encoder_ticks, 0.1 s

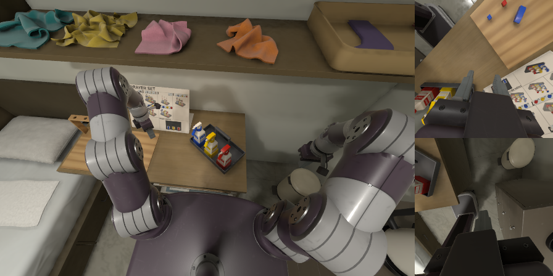R joints 33 -6 57 91 0 38 -33, 334 -366 290, 1 0 -100, 1 -100 0, 0. L joints 23 37 17 90 0 36 108, 455 357 242, -1 0 -100, 76 65 -1, 46. Torso joints 833. Base. Camera 13 2 916, 55 7 -84, 11 -99 0
2419,1975,2699,3085,2052,2475,1669,0,2315,2475,2243,3073,2044,2454,3272,46,833,0,0,2048

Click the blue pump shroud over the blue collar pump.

2418,1976,2699,3085,2052,2475,1669,0,2315,2475,2243,3073,2044,2454,3273,46,833,0,0,2048
